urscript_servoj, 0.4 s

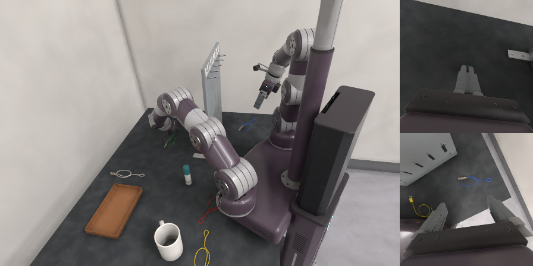R joints 51 -18 -1 145 23 46 107, 242 -312 188, 32 5 -95, 14 -99 -1, 94. L joints -12 50 6 81 72 36 68, 597 -51 43, 28 -63 -72, -91 -41 0, 3. Torso joints 577. Base. Camera -219 619 789, 55 -58 -60, -77 -64 -9
servoj([0.8841, -0.3097, -0.0090, 2.5233, 0.3963, 0.8090, 1.8656]) # right
rq_move(0) # right
servoj([-0.2045, 0.8805, 0.1021, 1.4134, 1.2489, 0.6367, 1.1851]) # left
rq_move(246) # left
set_torso([0.577])
set_base([0.000, 0.000, 0.0000])

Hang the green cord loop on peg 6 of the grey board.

servoj([0.8826, -0.3092, -0.0089, 2.5229, 0.3959, 0.8083, 1.8671]) # right
servoj([-0.1465, 0.6520, 0.0689, 1.5646, 1.1038, 0.6564, 1.2724]) # left
rq_move(240) # left
